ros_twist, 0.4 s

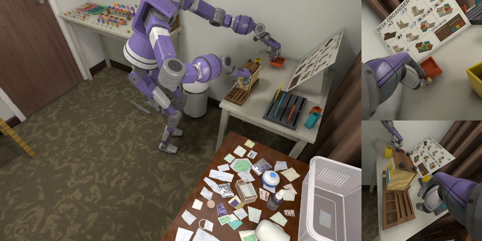R 500 -162 873, 16 9 -98, 86 49 18, 17, tips 15 31 124, 24 63 125, 6 63 125, -10 40 66. L 705 292 794, 20 -6 -98, -93 30 -21, 0, tips 15 -39 124, 23 -54 125, 6 -54 125, -10 -40 59. Base. Camera 428 -1124 1590, -19 65 -74, 97 24 -3

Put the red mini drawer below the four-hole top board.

right_twist: {linear: {x: 0.000, y: 0.000, z: 0.000}, angular: {x: 0.00, y: 0.00, z: 0.00}}
right_gripper: {position: 0.017}
right_thumb: {thumb_x: 0.000, thumb_y: 0.000, thumb_z: 0.000}
right_index: {index_x: 0.000, index_y: 0.000, index_z: 0.000}
right_middle: {middle_x: 0.000, middle_y: 0.000, middle_z: 0.000}
right_ring: {ring_x: 0.000, ring_y: 0.000, ring_z: 0.000}
left_twist: {linear: {x: -0.065, y: 0.014, z: 0.092}, angular: {x: 0.01, y: -0.02, z: -0.07}}
left_gripper: {position: 0.000}
left_thumb: {thumb_x: 0.000, thumb_y: 0.000, thumb_z: 0.000}
left_index: {index_x: 0.000, index_y: 0.000, index_z: 0.000}
left_middle: {middle_x: 0.000, middle_y: 0.000, middle_z: 0.000}
left_ring: {ring_x: 0.000, ring_y: -0.003, ring_z: -0.004}
cmd_vel: {linear: {x: 0.000, y: 0.000}, angular: {z: 0.000}}
